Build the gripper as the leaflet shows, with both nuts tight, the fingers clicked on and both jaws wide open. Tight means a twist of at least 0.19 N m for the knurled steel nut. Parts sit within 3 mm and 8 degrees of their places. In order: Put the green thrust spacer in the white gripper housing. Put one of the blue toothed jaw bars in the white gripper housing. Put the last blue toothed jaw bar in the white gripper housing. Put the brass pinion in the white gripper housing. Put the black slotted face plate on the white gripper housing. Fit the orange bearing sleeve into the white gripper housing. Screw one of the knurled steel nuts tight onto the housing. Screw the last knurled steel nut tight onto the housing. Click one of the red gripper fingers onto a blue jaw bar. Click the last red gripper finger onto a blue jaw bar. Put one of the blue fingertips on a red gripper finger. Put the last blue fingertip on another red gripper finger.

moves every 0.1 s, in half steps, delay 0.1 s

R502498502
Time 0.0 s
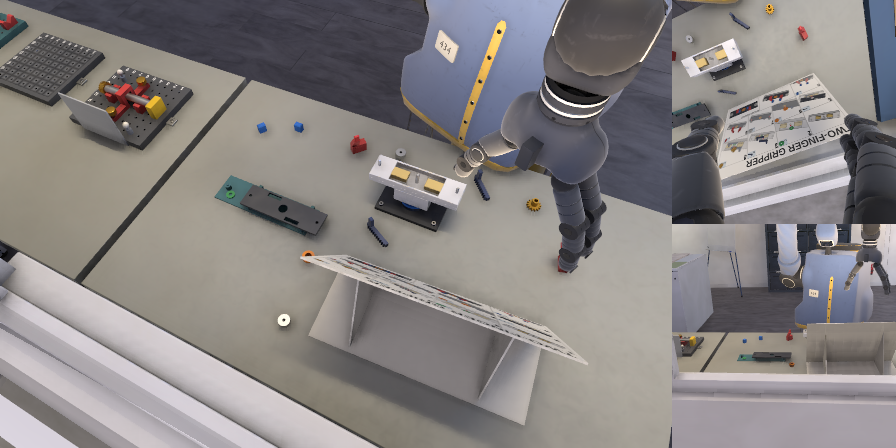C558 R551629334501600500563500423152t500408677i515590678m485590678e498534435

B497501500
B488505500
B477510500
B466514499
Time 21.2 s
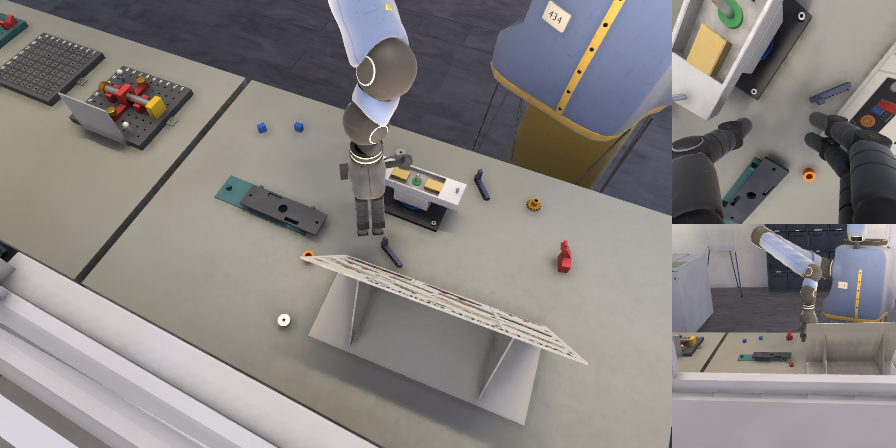C558 R504706385501600500507500400066t500449677i515539679m485536678e484580486

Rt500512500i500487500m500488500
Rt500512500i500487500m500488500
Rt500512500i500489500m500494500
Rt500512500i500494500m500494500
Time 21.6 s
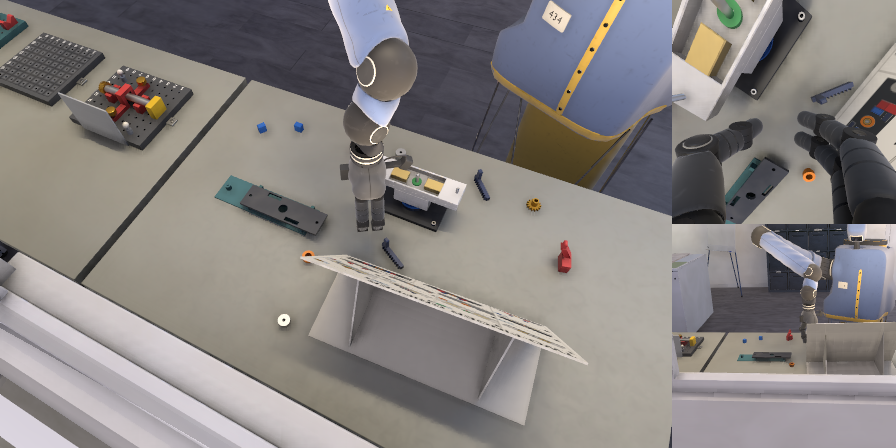C558 R504706385501600500508500400037t500464677i515523679m485523678e484580486

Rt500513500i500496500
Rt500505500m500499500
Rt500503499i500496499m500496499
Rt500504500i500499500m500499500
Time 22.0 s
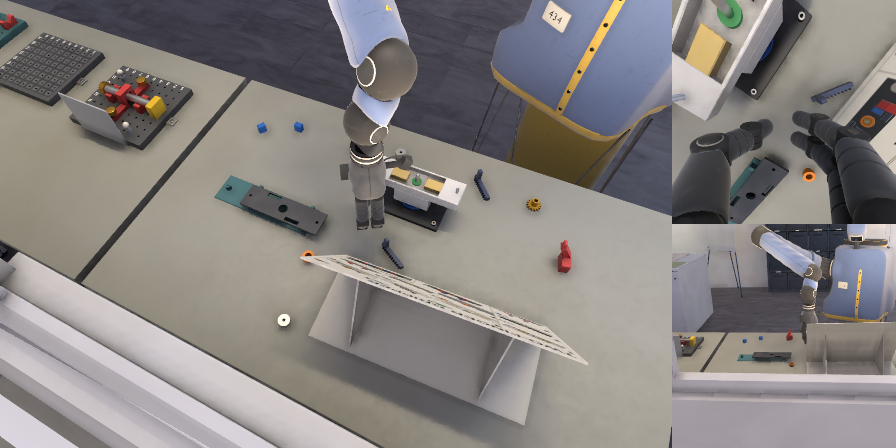C558 R504706385500600500508500400023t500474677i515519678m485520678e484580486

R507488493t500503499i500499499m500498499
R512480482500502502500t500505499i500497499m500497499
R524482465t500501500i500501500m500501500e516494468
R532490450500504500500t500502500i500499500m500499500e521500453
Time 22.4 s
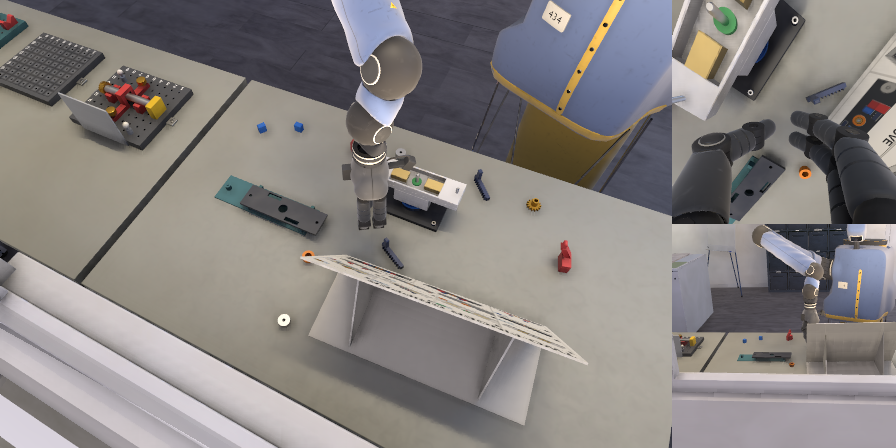C558 R507704381500600500507500400016t500478676i515517678m485517677e486579483

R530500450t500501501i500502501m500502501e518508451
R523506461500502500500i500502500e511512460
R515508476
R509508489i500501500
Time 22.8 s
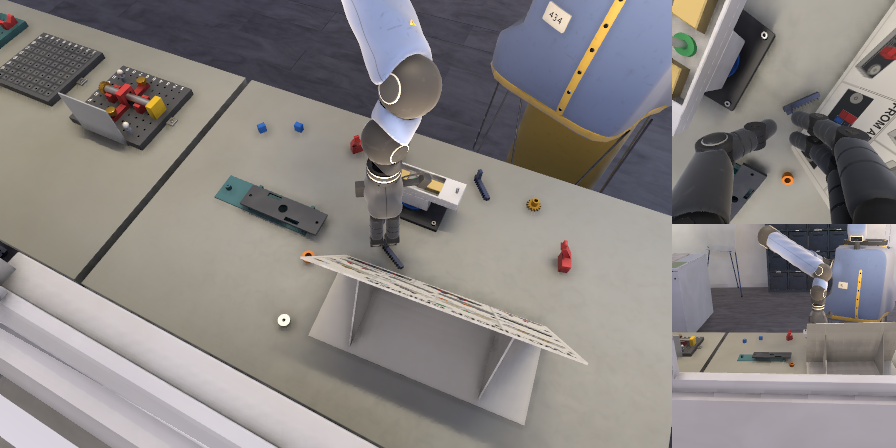C558 R511705373500600501505501400017t500479677i515519678m485519678e490580475

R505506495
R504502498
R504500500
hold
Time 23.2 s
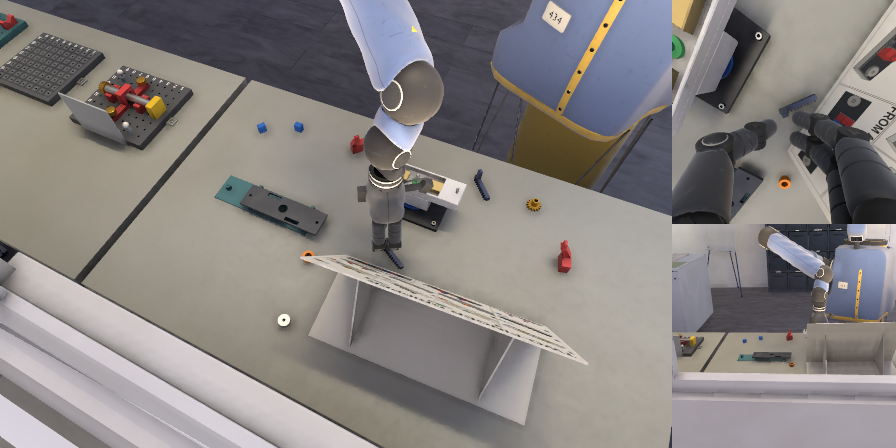C558 R512706372500600500505500400018t500479677i515520678m485519678e490581473

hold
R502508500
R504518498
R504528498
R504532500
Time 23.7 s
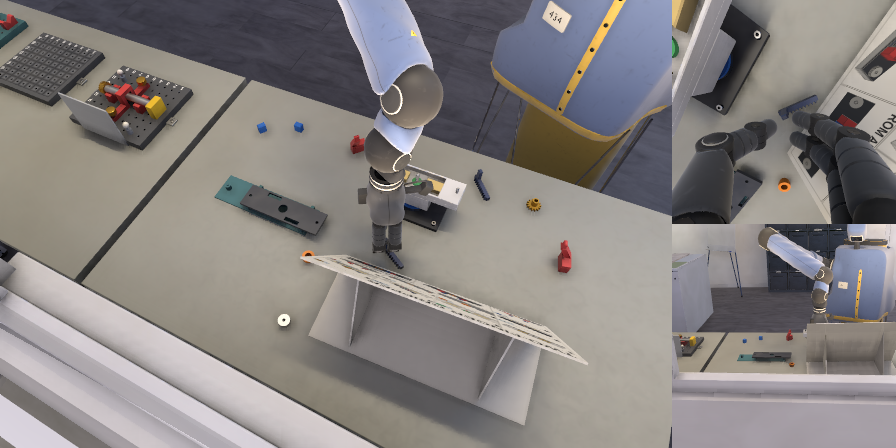C558 R512708372500600500505500400018t500479677i515520678m485519678e489583472

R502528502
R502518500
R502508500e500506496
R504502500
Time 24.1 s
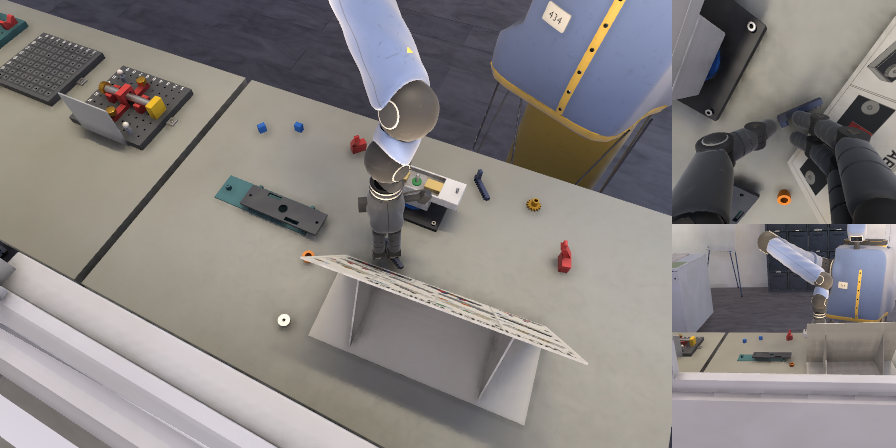C558 R512715372500600500505500400018t500479677i515520678m485519678e488586471

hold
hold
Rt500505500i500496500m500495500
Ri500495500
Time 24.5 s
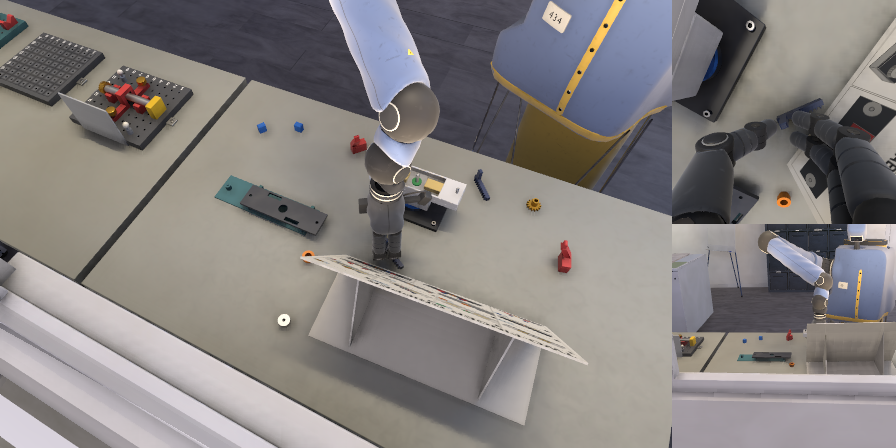C558 R512715372500600500505500400017t500479677i515519678m485519678e488586471

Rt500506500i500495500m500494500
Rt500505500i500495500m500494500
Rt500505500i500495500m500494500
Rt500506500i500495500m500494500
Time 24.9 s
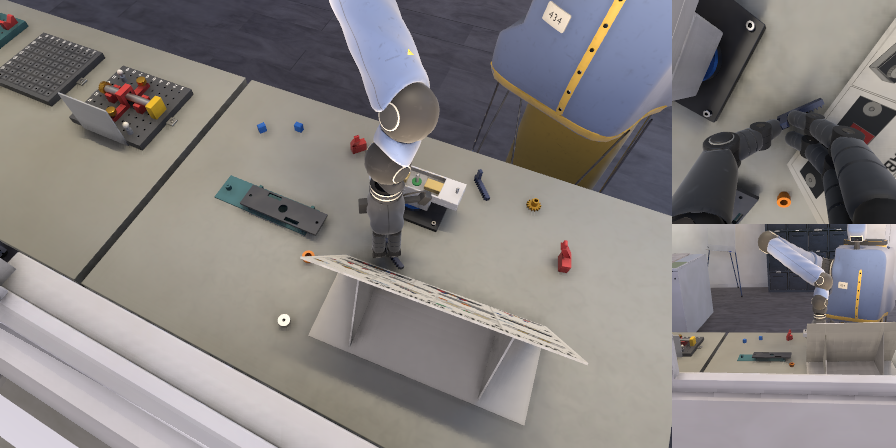C558 R512715372500600500505500400004t500486677i515514678m485512678e488586471

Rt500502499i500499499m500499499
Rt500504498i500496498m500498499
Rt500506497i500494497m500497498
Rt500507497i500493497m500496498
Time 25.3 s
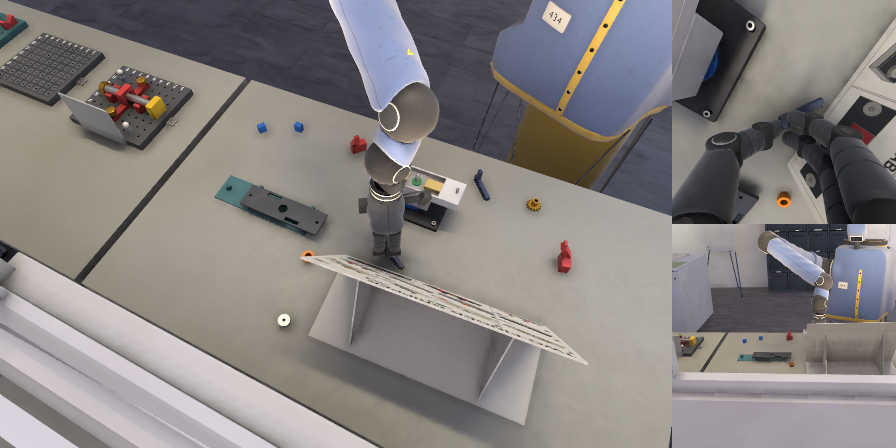C558 R512715372500600500505500400000t500488677i515513678m485508678e488586471

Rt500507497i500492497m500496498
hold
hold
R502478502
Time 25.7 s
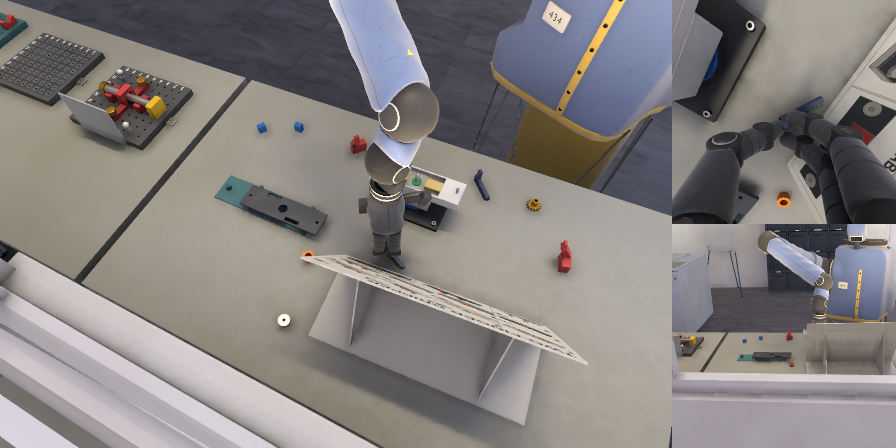C558 R512715372500600500505500400000t500489676i515513678m485505676e488586471

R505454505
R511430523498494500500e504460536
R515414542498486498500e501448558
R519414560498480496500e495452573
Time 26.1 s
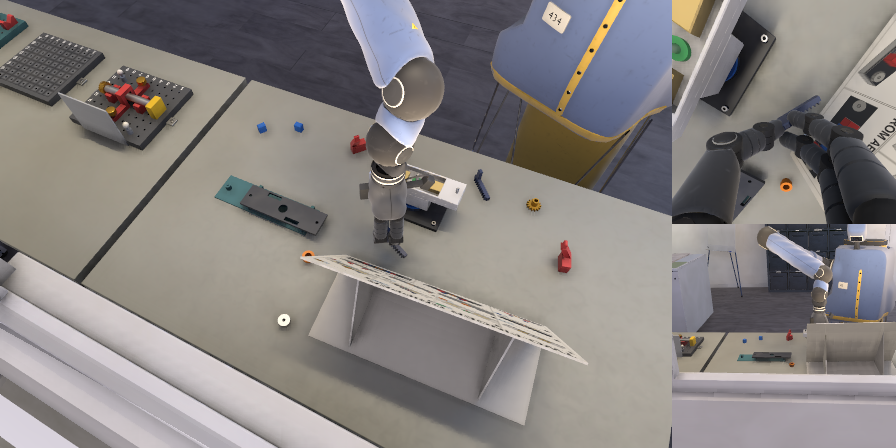C558 R514702376501600499510499400000t500490676i515513678m485505676e489578479

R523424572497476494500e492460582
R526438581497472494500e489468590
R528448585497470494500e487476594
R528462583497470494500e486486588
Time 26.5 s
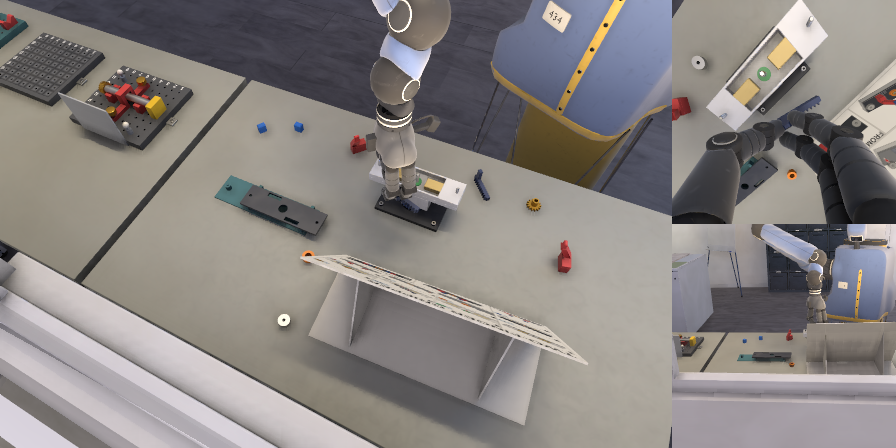C558 R518689391504600496527495404000t500490676i515513678m485505676e487571494

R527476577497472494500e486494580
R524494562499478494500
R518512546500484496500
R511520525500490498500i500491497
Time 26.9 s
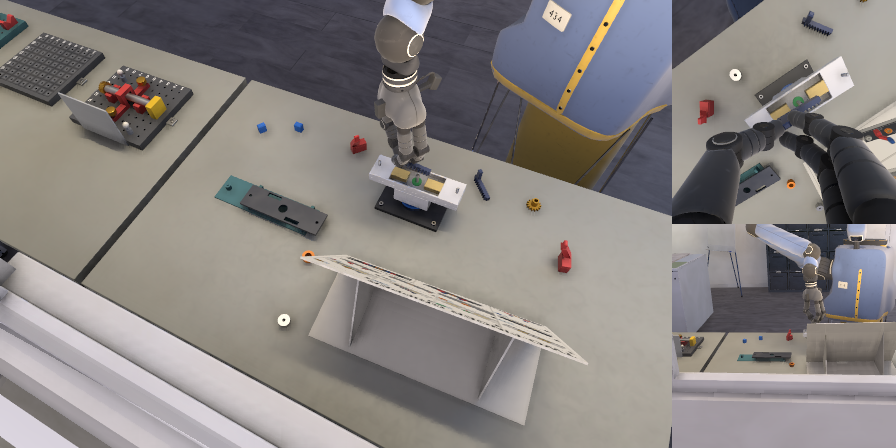C558 R523686407508600494544491411000t500490676i515513678m485505676e485568512

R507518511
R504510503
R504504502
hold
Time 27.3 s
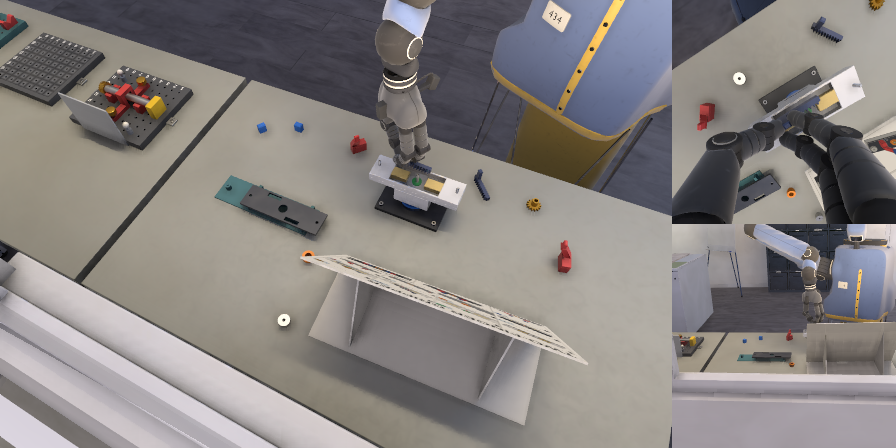C558 R524689409509599494547491412000t500490676i515513679m485505676e483571514

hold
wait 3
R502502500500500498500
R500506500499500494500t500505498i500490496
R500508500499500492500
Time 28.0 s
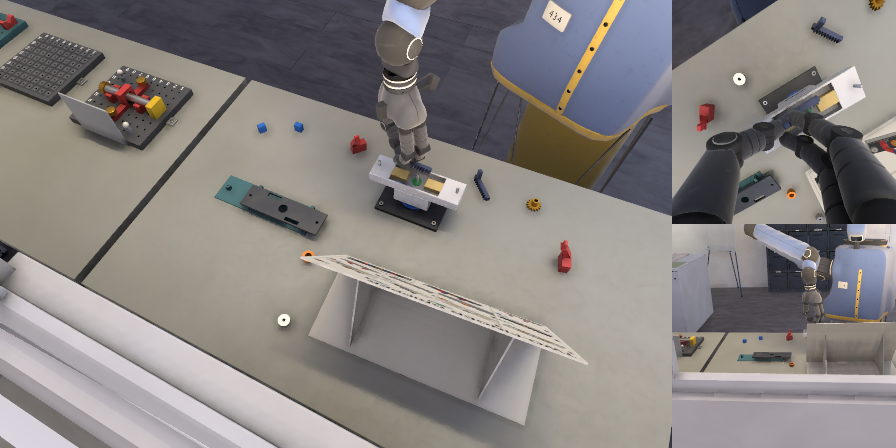C558 R524690409510599494547490412000t500490676i515513679m485505676e482573515

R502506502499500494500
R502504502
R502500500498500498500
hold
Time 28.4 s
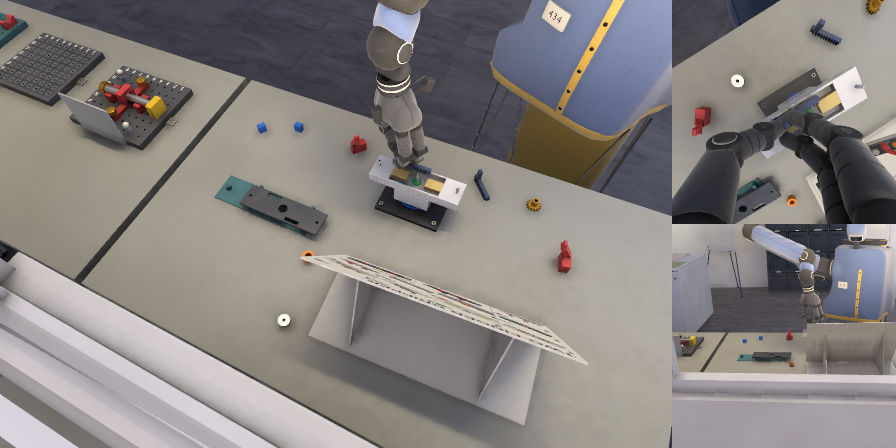C558 R524692410514599494546488412000t500490676i515513679m485505676e480575517

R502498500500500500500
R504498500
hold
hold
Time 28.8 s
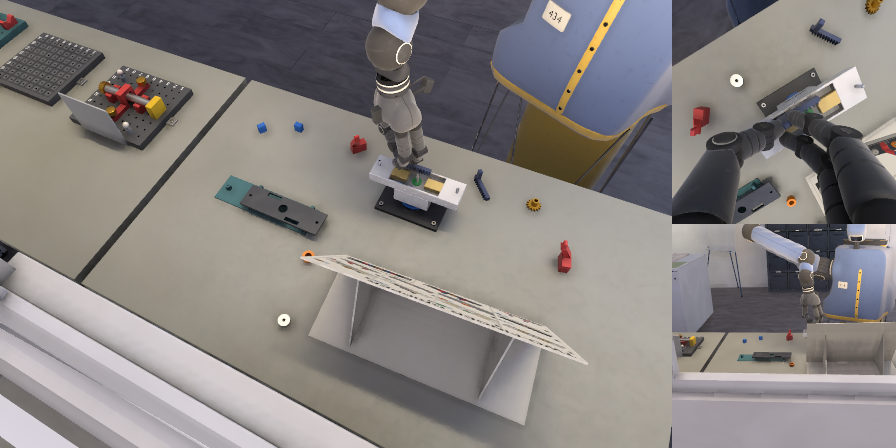C558 R524692410514599493546488412000t500490676i515513679m485505676e480575516

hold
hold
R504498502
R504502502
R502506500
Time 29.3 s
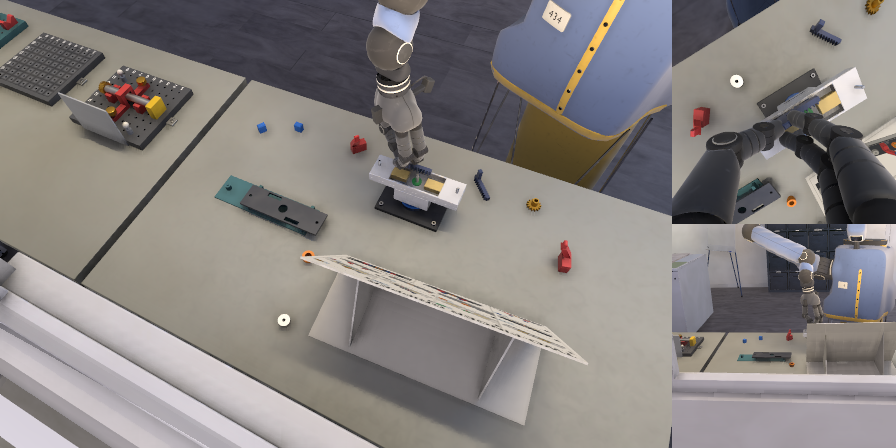C558 R524692410514599493546488412000t500490676i515513679m485505676e480575517

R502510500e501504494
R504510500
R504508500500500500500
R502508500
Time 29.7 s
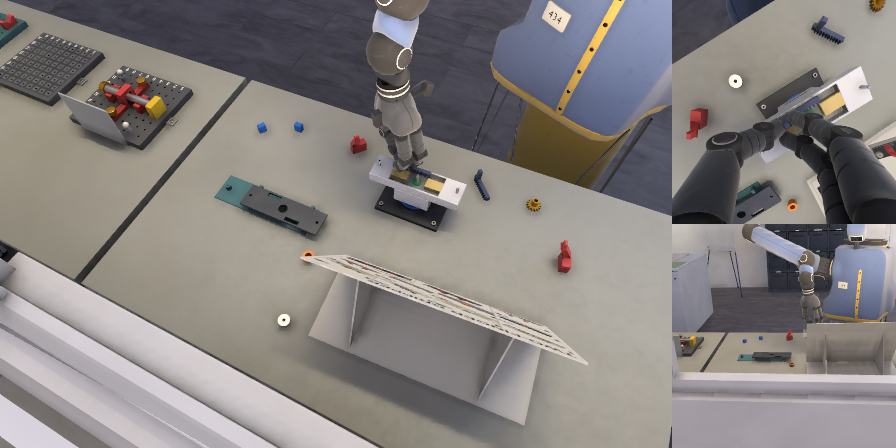C558 R524695410514599494546488412000t500490676i515513679m485505676e480576516

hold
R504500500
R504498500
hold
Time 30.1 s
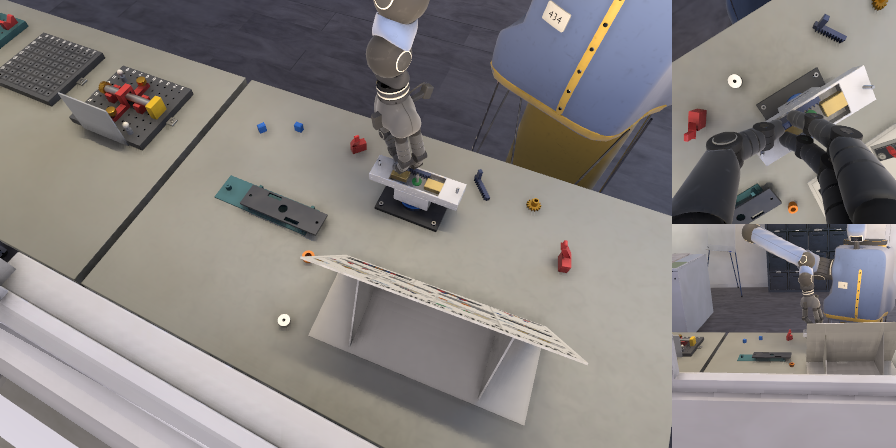C558 R524696410514599494546488412000t500490676i515513679m485505676e479576515

Rt500503499i500492497m500499500
Rt500501500i500497499
Rt500499500i500501500m500501500
Rt500498500i500502500m500503500
Rt500497500i500503500m500504500
Rt500495500i500504500m500505500
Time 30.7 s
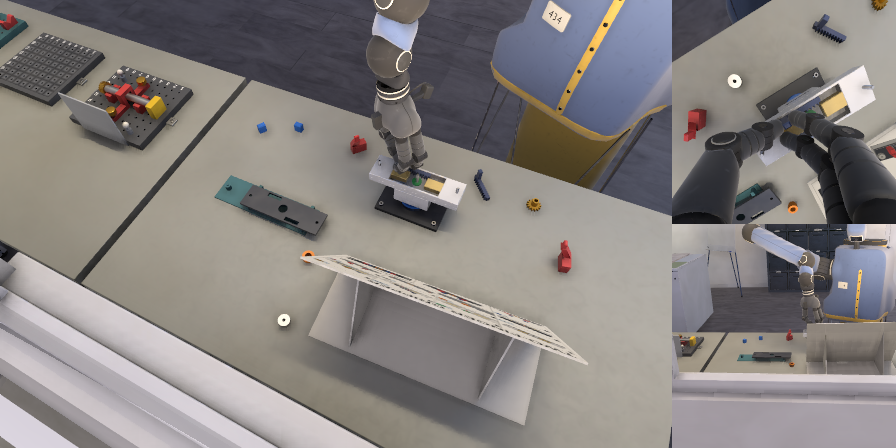C558 R524696410514599494546488412000t500488676i515515679m485506676e479576515

Rt500490500i500507499m500510501
Rt500489500i500504499m500510501
Rt500489501i500501499m500508501
R502500500t500492501i500499500m500505501
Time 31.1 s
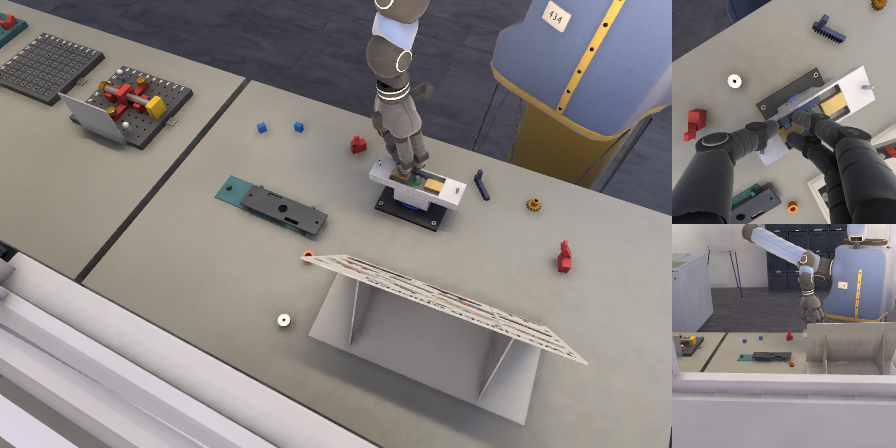C558 R524696410514599494546488412017t500479675i515520678m485517677e479576515

Rt500494502
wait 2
Rt500497502
R502496500
R504478500t500497502
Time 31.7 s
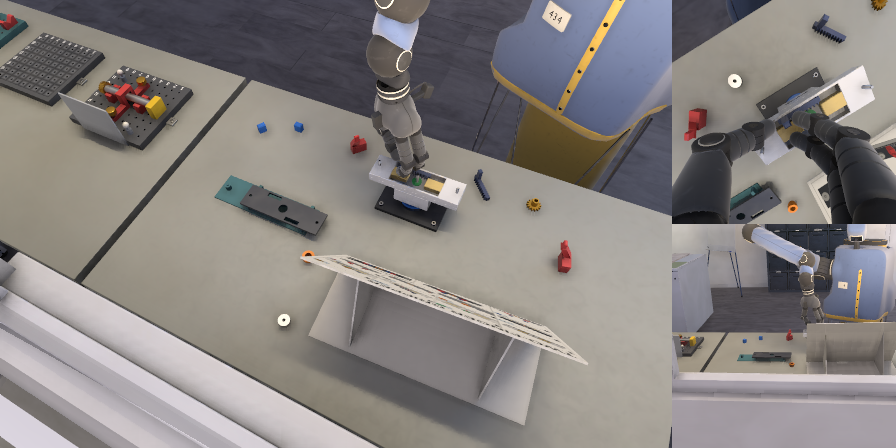C558 R524695410514599494546488412020t500476677i515519678m485519678e480576515

R506456501500494502500t500499502
R517448506497468504500t500503500e520466512
R527454509495440507500t500504499e521462510
R535470508493426507500e522468499
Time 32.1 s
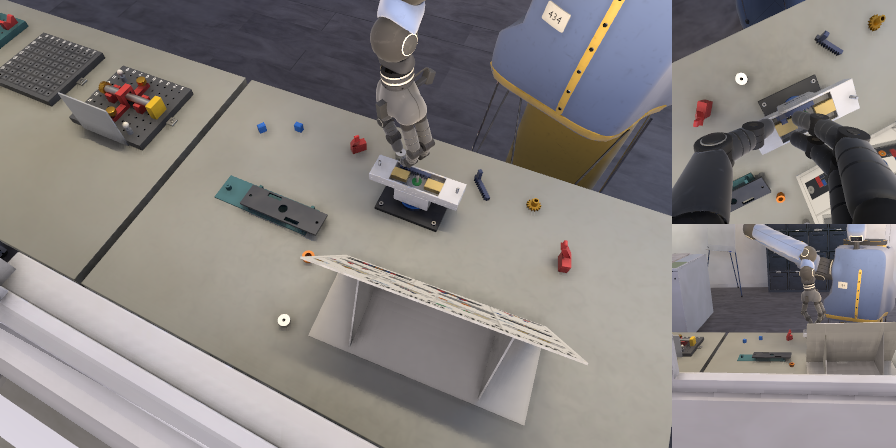C558 R527686411513599494566487426020t500477677i515519678m485519678e483569517

R539486503493424507500t500502499e519472490
R538494501495424507500e516478484
R536496502495424507500e516480484
R538500501495424507500e516482484
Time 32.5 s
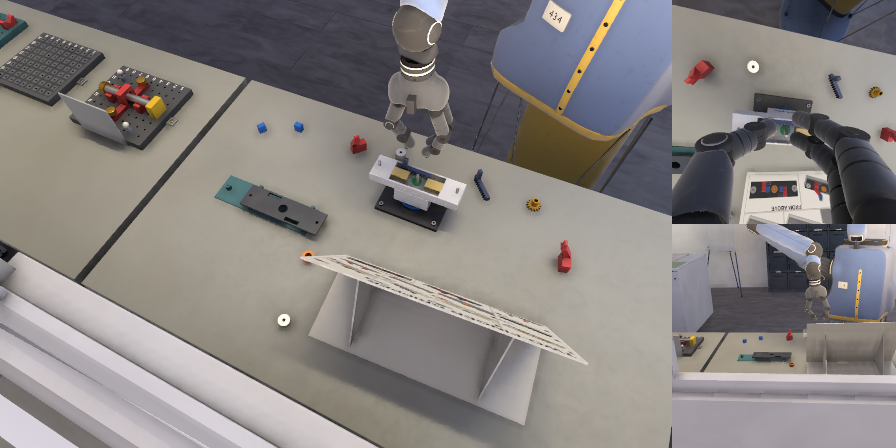C558 R534684412510599496596489476018t500479677i515519678m485519678e488563514

R538500501495424507500e516482482
R540502501495424507500e516484480
R540504501495424507500e516484480
R538506501497424504500e515486478
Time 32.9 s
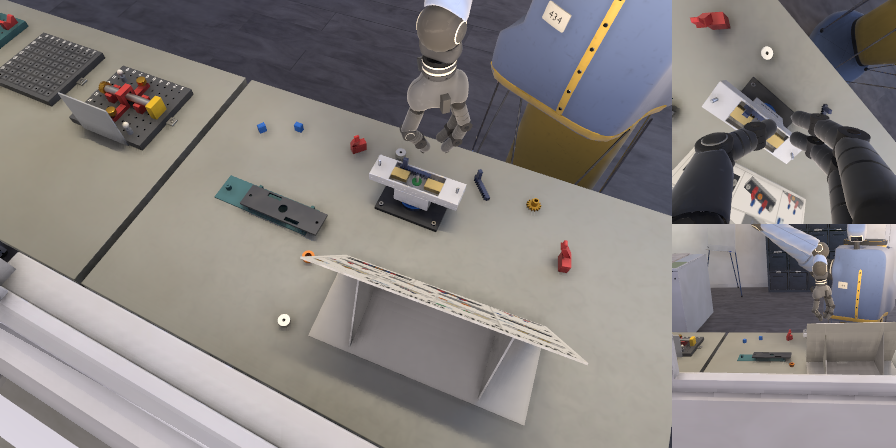C558 R542685412508600496596493527018t500479677i515519678m485519678e492559510

R538508501497424504500e515486476
R538510501497424504500e515488474
R538510501497424506500e517490474
R540512501497424506500e517490472
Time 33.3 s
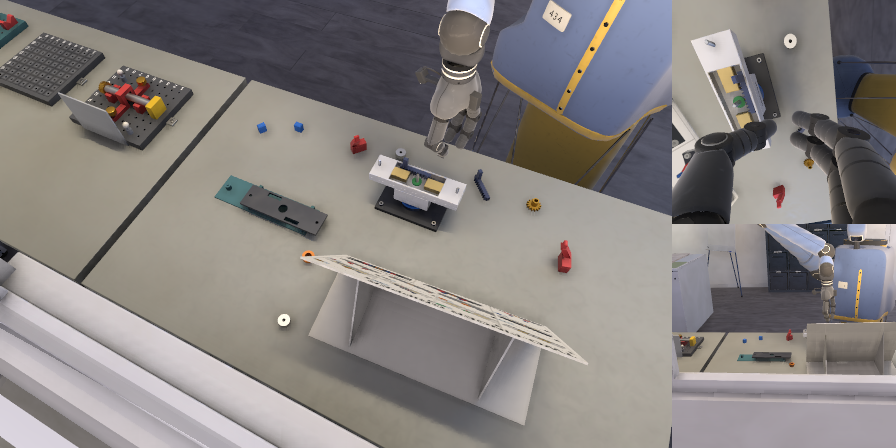C558 R550688412506600498565498576018t500479677i515519678m485519678e496555504

R540514501498424504500e517490470
R538514501498424504500e516492468
R538518501498424504500e516496468
R538522501500424504500e518498464
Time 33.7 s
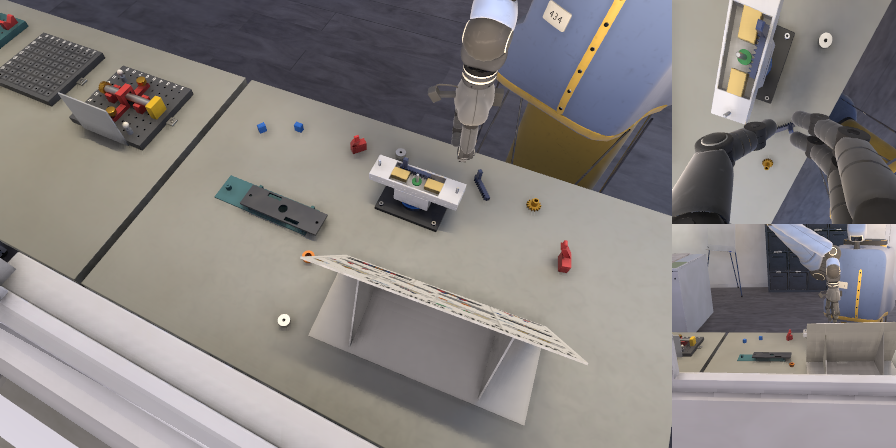C558 R558691413503600498512501599018t500479677i515519678m485519678e501552497

R538524501500424504500e517500460
R536526500500430504500e513502460
R532530500500438502500e511506458
R526534501500448502500e507510461
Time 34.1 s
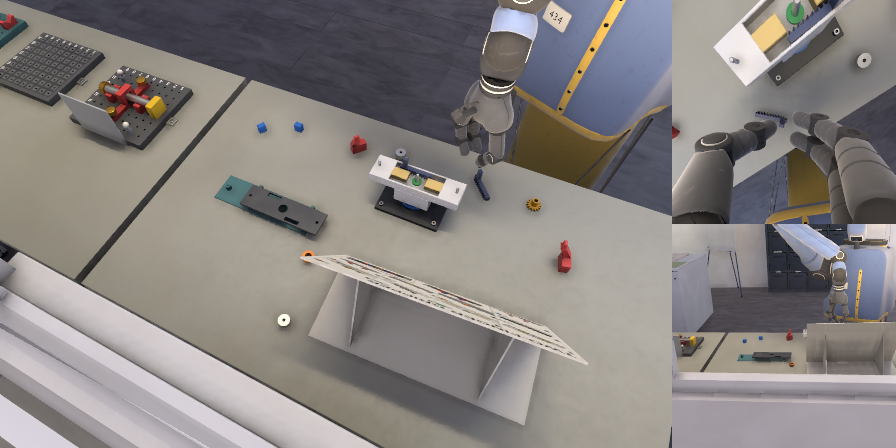C558 R566698413501600500453501588018t500479677i515519678m485519678e507551485

R520534500500462502500e504514465
R514530500500478500500
R508524501500488500500
R504514502
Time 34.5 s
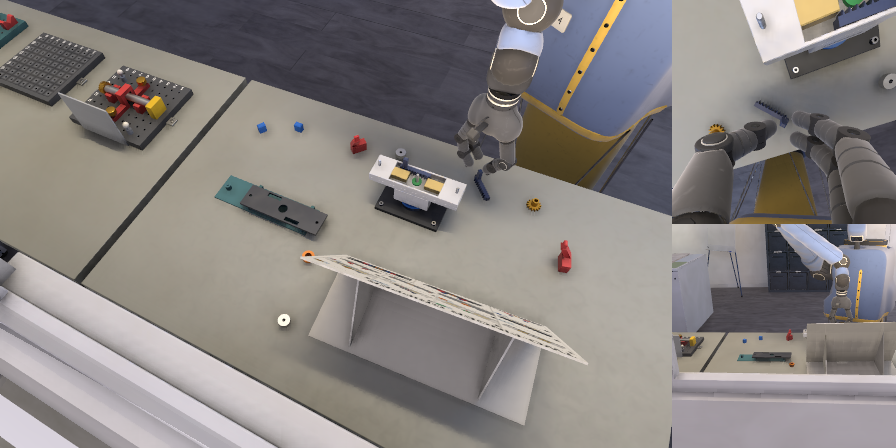C558 R569705413500600500436500577018t500479677i515519678m485519678e508553479

R504506500
hold
hold
hold
R504508500
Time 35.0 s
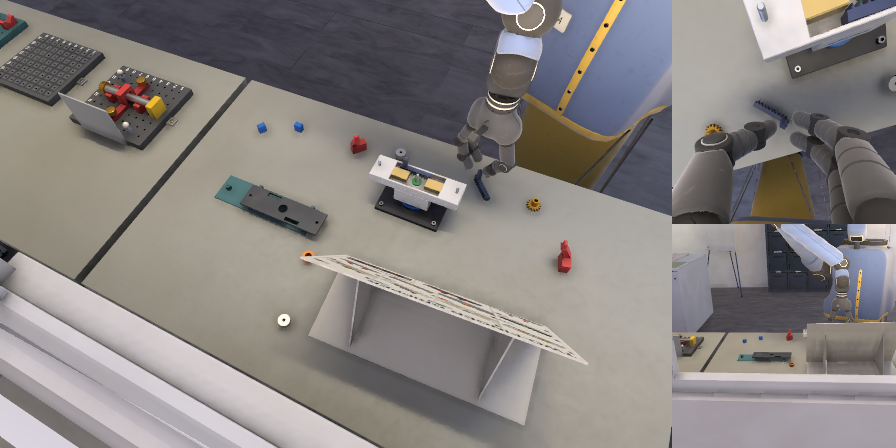C558 R569706413500600500435500576018t500479677i515519678m485519678e507555478

R508518501
R506528501
R504532500
R504528500e494518481
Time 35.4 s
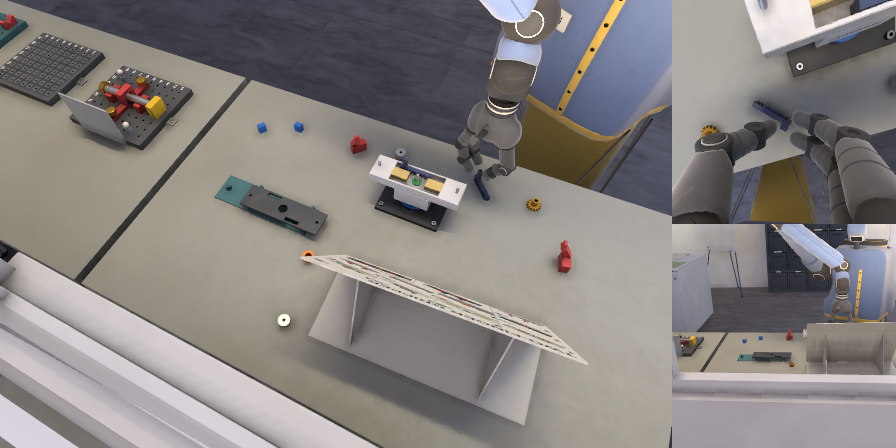C558 R570711413500600500435500576018t500479677i515519678m485519678e506559473

R502518500
R502508500
R502504500
hold
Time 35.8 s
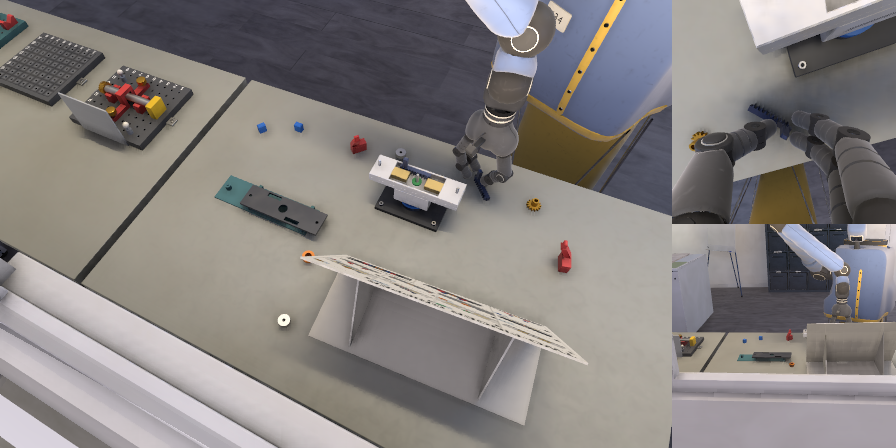C558 R570715413500600500436500576018t500479677i515519678m485519678e506560471

hold
Rt500504500i500496500m500497500
Rt500505500i500495500m500496500
Rt500505500i500495500
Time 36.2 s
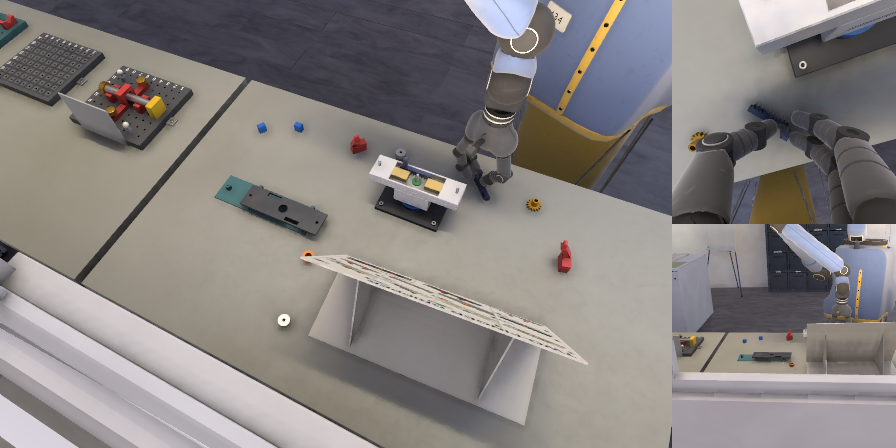C558 R570715413500600500436500576014t500481677i515518678m485518678e506560471

Rt500505500i500495500m500496500
Rt500505500i500495500m500496500
Rt500505500i500495500m500496500
Rt500505500i500495500m500496500
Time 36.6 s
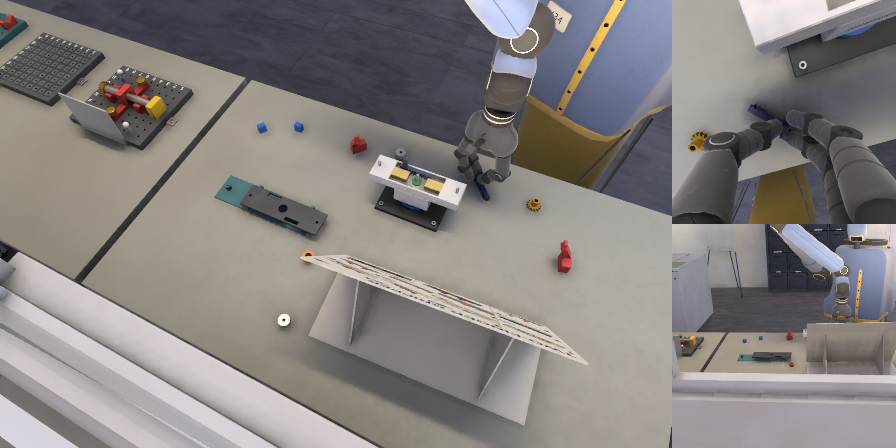C558 R570715413500600500436500576003t500487677i515511678m485514678e506560471

Rt500502499i500499499m500499499
Rt500504498i500498499m500497499
Rt500506497i500497498m500494498
Rt500506497m500494498
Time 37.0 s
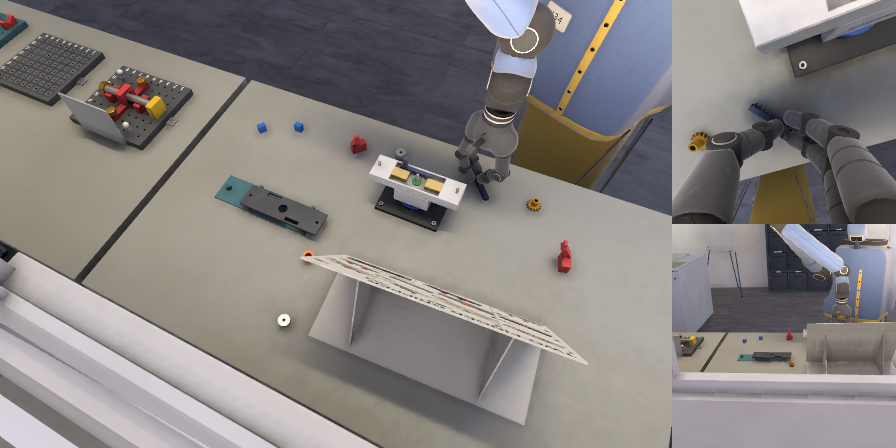C558 R570715413500600500436500576000t500489676i515508677m485514678e506560471

Rt500507497i500496498m500493497
hold
Ri500498500
hold
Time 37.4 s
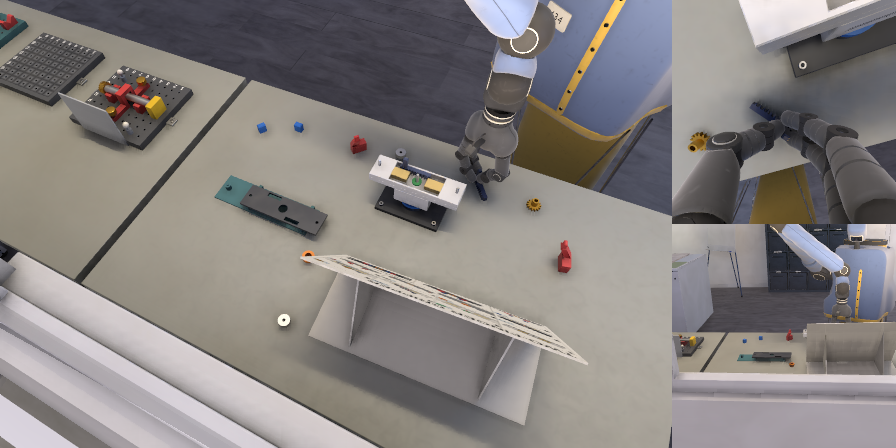C558 R570715413500600500436500576000t500490676i515505676m485513678e506560471

R504494500m500492498
R504476500
R502452500500504500500
R498422496500522498500e505460558
R491402489500540498500e505454572
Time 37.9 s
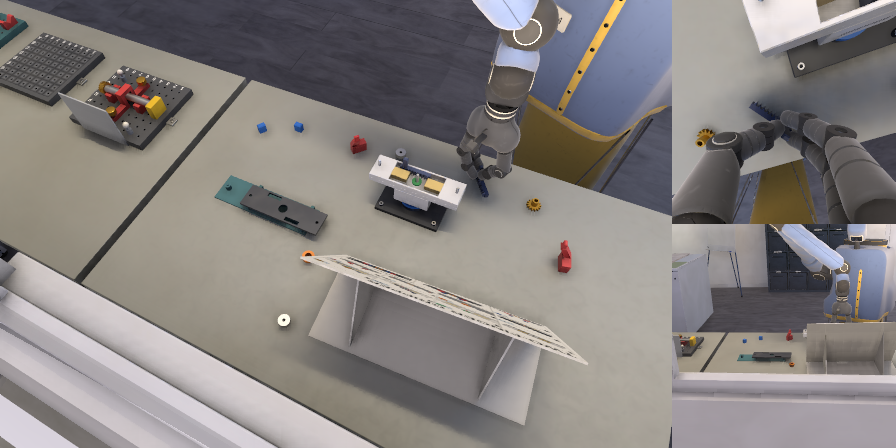C558 R570710413500600500437500577000t500490676i515505676m485513678e506557474

R482408484500554496500e498468569
R475426479500564496500e489484556
R471446477502570496500e485498540
R469462478502570496500e482506530
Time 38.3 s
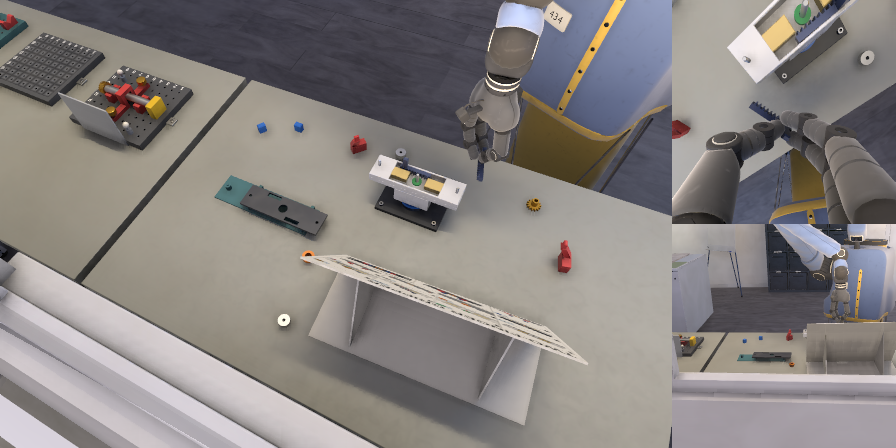C558 R564690409503600499477502597000t500490676i515505676m485513678e506550491

R467472478502570496500e481510524
R465478480502568496500e478514519
R465484480502568496500e477518513
R465488478502570498500e477520511
